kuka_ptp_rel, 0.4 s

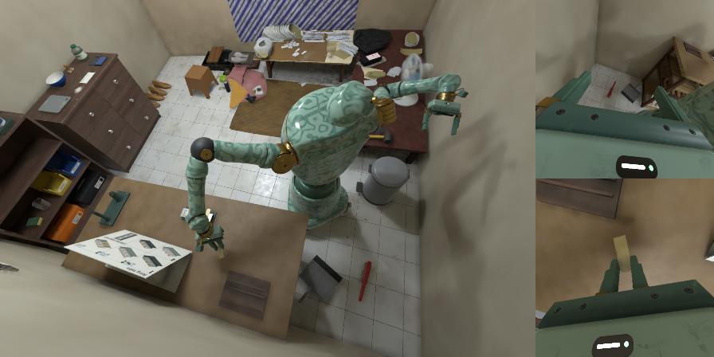R joints 32 131 -78 104 -22 33 -66, 253 -646 80, 36 1 -93, -21 -97 -9, 20. L joints -40 33 90 125 -83 106 -75, 250 450 221, 69 -58 -44, -59 -80 14, 110. Torso joints 230. Base. Camera 618 -395 1141, -48 7 -87, 40 91 -14

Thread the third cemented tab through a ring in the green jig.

R: PTP_REL {A1 12.26, A2 5.78, A3 -17.13, A4 -0.12, A5 1.40, A6 0.37, A7 -6.74}
R: GRIP(16.2)
